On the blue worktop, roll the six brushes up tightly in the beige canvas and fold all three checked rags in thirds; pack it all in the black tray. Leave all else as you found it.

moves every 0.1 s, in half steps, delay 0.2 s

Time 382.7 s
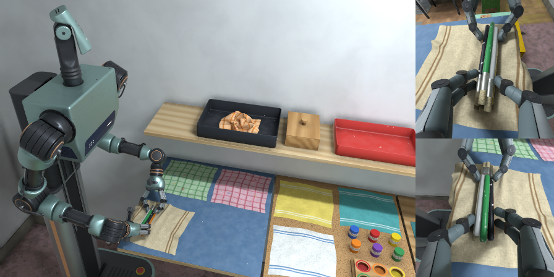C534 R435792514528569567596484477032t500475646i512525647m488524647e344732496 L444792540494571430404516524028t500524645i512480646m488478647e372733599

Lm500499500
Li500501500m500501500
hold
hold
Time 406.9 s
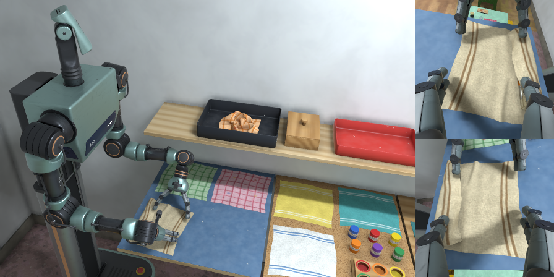C534 R454788505507575566596512476126t500425645i512574646m488573647e373740486 L465787534475575438404488524126t500575645i512427647m488427647e402740589

R498504501
R500500500501500502500 L498500501
R497500499
R496500500
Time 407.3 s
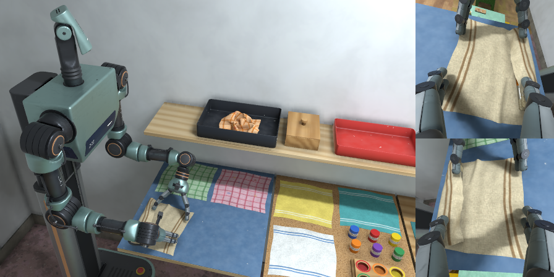C534 R454789505504575566596515477126t500425645i512574646m488574647e374740485 L464789534473574439404484524126t500575645i512426646m488426647e403740589

L496500500
R494500501 L494500501
R492500502 L492500502
R490500503 L490500503
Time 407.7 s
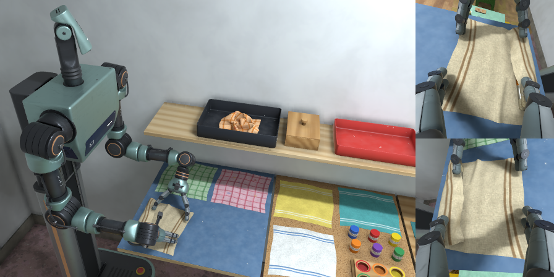C534 R453789505504575567596515477126t500425645i512574646m488575646e374740485 L464789534473574439404485524126t500575645i512426646m488425646e403740589

R489500504 L488500503m500502501
R488500503m500498501 L488500503
R486500504m500497501 L488500503m500503501
R486500504 L486498504
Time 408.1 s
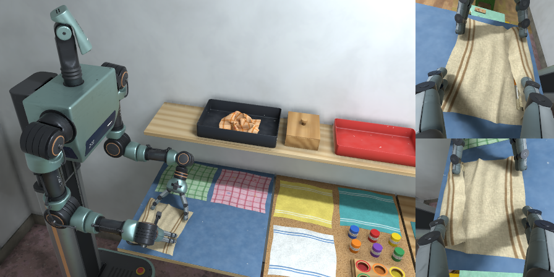C534 R452789505504575566596515477126t500425645i512574646m488576646e372739486 L462789535473574439404485524126t500575645i512426646m488424646e401739589

R484500505m500496501 L483498503m500504501
R484500505 L483500503
R481500504 L481500504m500503501
R480500505m500496501 L481500504m500503501
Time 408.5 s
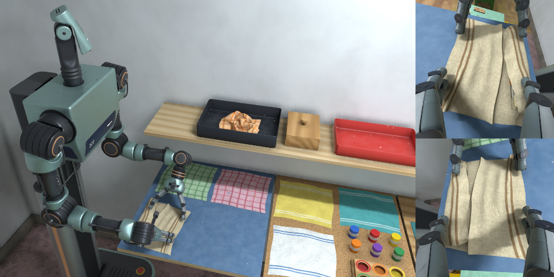C534 R449789506504575566596515476126t500425645i512574646m488575646e369739487 L459789535473574439404485524126t500575645i512426646m488426646e398739590

R478500506m500496502 L480500505
R481500507 L480500505
R487500505 L485500502
R494500501
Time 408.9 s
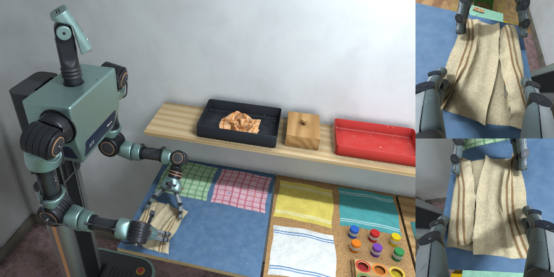C534 R445789507504575566596515477126t500425645i512574646m488575646e365739488 L456789536473575439404485524126t500575645i512426646m488426646e394739591

hold
hold
R506500499t500501500m500498500 L506500499t500498500i500501500
R514500496t500504501i500497501m500497501 L514500496t500496502i500503502m500504502
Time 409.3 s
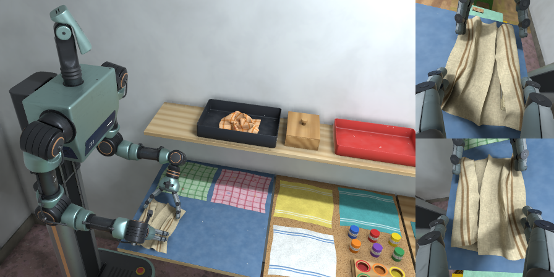C534 R444789507504575566596515477126t500425645i512574646m488573647e365739488 L455789536473575439404485524126t500575645i512426646m488426646e393739591

R519500496t500509503i500493502m500495502 L519500496502500503500t500491503i500507502m500507502
R519502496500500504500t500509503i500492503m500495502 L520500495t500491503i500507502m500506502
R519502496t500512503i500490503m500493502 L519502493t500489503i500509502m500507502
R519504496t500506501i500495501m500497500 L518502494500500504500t500494501i500505501m500503500
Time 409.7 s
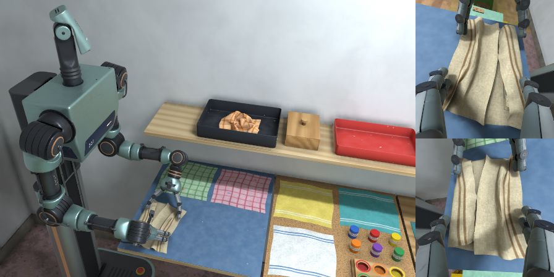C534 R446789506504575566596515477121t500430647i512570648m488568649e368739487 L457788536473575439404484523121t500569648i512430648m488433649e397739590

R519504496502500503500t500506501i500495501m500497500 L518502494t500492501i500506501m500504500
R520504495t500502500i500498500m500501499 L519504496t500497500i500503500m500500499
R520504495t500505500i500495500m500500499 L520504495t500495499i500505500m500501499
R521504497500500504500t500502499i500497499m500502499 L522504494t500498499m500498499
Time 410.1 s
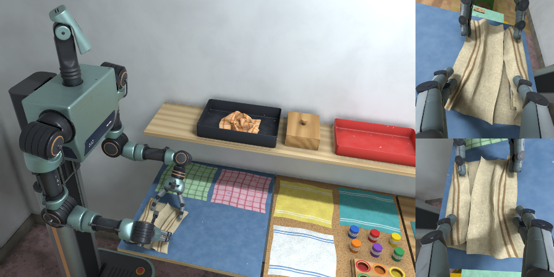C534 R450788505504574567596516477104t500439649i512562650m488558650e372739486 L461788535472574439404483523102t500559650i512438650m488443650e401739589

R521504497t500505499i500495499m500500499 L522504494t500495499i500505499m500501499
R522506494500500500500t500503499 L520504495t500497499i500504499m500499499
R520506495t500507499i500494500m500500499 L519506496500500500500t500493499i500506499m500501499
R519506496499500498500i500495499m500502498 L519506496501500497500t500495499i500505499m500500499
